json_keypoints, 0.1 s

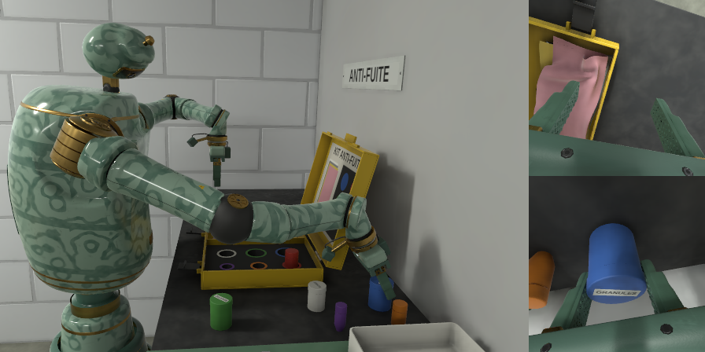R 706 -248 872, 46 -3 -89, 3 100 -2, 53. L 341 289 1005, -1 0 -100, 0 100 0, 80. Base. Camera 284 -1053 1328, 16 96 -22, 99 -16 2
{"right": {"points": [650.5, -245.0, 978.2, 705.1, -284.4, 872.4, 707.0, -211.8, 871.3]}, "left": {"points": [341.4, 289.6, 1125.4, 340.6, 339.5, 1005.3, 340.8, 239.2, 1005.5]}, "base": [0.0, 0.0, 0.000]}

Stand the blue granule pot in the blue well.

{"right": {"points": [647.7, -245.6, 1006.2, 702.6, -282.4, 900.4, 704.3, -214.5, 899.5]}, "left": {"points": [341.5, 289.7, 1125.5, 340.7, 339.6, 1005.4, 340.9, 239.3, 1005.6]}, "base": [0.0, -0.2, 0.000]}
